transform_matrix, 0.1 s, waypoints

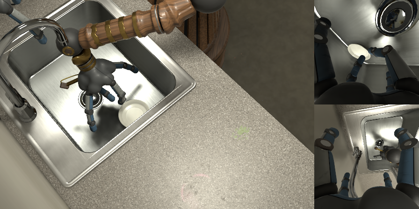R 729 -328 425, 0 0 -100, 0 100 0, 195, tips 0 -110 179, 109 0 179, 0 109 179, -109 0 179. L 701 -70 61, 15 41 -90, -31 -85 -43, 19, tips 0 19 179, 125 0 171, 0 -20 179, -125 0 171. Camera 1266 214 1342, -41 -10 -91, -20 98 -2
right matrix: -1.000 0.000 -0.002 0.729 0.000 1.000 0.001 -0.328 0.002 0.001 -1.000 0.425; gripper: 0.195; thumb: 0.000 -0.110 0.179; index: 0.109 0.000 0.179; middle: 0.000 0.109 0.179; ring: -0.109 0.000 0.179
left matrix: 0.939 -0.310 0.146 0.701 -0.343 -0.846 0.409 -0.070 -0.004 -0.434 -0.901 0.061; gripper: 0.019; thumb: 0.000 0.019 0.179; index: 0.125 0.000 0.171; middle: 0.000 -0.020 0.179; ring: -0.125 0.000 0.171

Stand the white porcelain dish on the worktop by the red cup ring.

right matrix: -1.000 0.000 -0.002 0.729 0.000 1.000 0.000 -0.328 0.002 0.000 -1.000 0.425
left matrix: 0.938 -0.315 0.148 0.706 -0.348 -0.844 0.408 -0.056 -0.003 -0.434 -0.901 0.034; gripper: 0.020; thumb: 0.000 0.020 0.179; index: 0.126 0.000 0.171; ring: -0.126 0.000 0.171
